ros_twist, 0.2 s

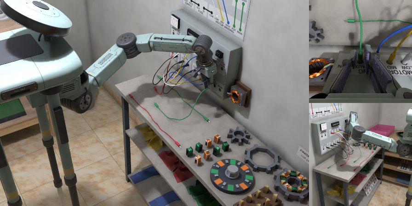R 827 -171 172, 28 0 -96, -2 100 -1, 17. Base. Camera -186 -1264 1223, 42 66 -62, 85 -53 1

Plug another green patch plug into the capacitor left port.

twist: {linear: {x: -0.005, y: -0.003, z: 0.023}, angular: {x: 0.00, y: 0.00, z: 0.00}}
gripper: {position: 0.024}
cmd_vel: {linear: {x: 0.000, y: 0.000}, angular: {z: 0.00}}
